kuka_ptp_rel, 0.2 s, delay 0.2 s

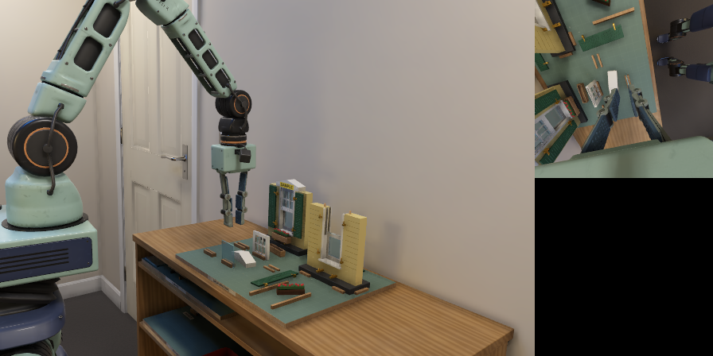R joints -1 22 4 117 -3 39 91, 459 30 141, 3 0 -100, -100 -8 -3, 22. Torso joints 426. Base. Camera -89 -935 451, 55 82 -18, 83 -55 3

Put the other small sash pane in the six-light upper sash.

PTP_REL {A1 -0.23, A2 0.72, A3 -0.09, A4 0.33, A5 -0.08, A6 -1.06, A7 0.21}
